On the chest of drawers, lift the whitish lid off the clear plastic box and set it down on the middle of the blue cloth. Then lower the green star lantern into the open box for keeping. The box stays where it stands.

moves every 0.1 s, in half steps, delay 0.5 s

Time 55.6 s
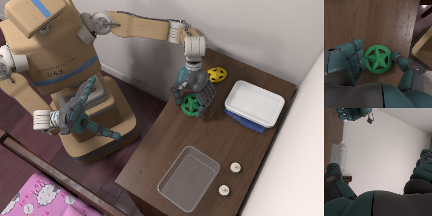C561 R438724366596472494475408528156t500376661i543621666m514621666r486621666l457621666e350814403 L516769399497593464411514543084t500556680i543447683m514447683r486447683l457447683e505757488

hold
Lt500501500i500499500m500499500r500499500l500499500
Lt500506500i500494500m500494500r500494500l500495500
Lt500509500i500492500m500492500r500492500l500492500
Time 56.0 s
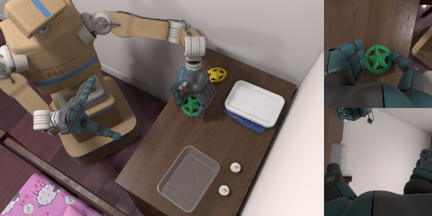C561 R438724366596472494475408528156t500376661i543621666m514621666r486621666l457621666e350814403 L516768399497593464411514543081t500555680i543448683m514448683r486448683l457448683e505757488

Lt500509500i500493500m500493500r500492500l500492500
Ll500496500
Lt500503500r500498500l500498500
hold
hold
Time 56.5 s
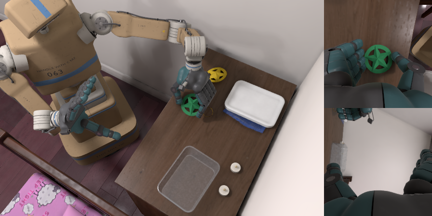C561 R438724366596472494475408528156t500376661i543621666m514621666r486621666l457621666e350814403 L516768399497593464411514543085t500556680i543445683m514445683r486445683l457445683e505757488

L497496503500502500500
L495498505501504502500
L496498507502504501500
hold
L498496501
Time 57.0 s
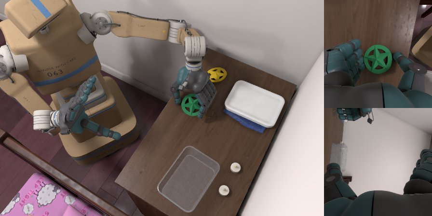C561 R438724366596472494475408528156t500376661i543621666m514621666r486621666l457621666e350814403 L516769399497593464411514543097t500563680i543440683m514440683r486440683l457440683e505757488

hold
Lt500497500i500503500m500503500r500503500l500503500
L498496501499506498500t500495500i500505500m500505500r500505500l500505500
L498498501499510498500t500495500i500505500m500505500r500505500l500505500
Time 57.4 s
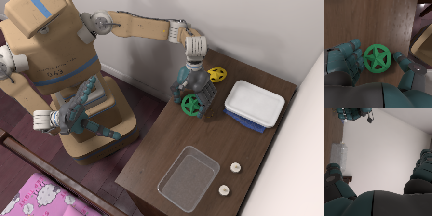C561 R438724367596472494475408528156t500376661i543621666m514621666r486621666l457621666e350814403 L516769400495593465412512545097t500563680i543440683m514440683r486440683l457440683e505757488

Lt500495500i500505500m500505500r500505500l500505500
L499498502t500495500i500505500m500505500r500505500l500505500
Lt500498500i500501500m500501500r500501500l500501500
Lt500497500
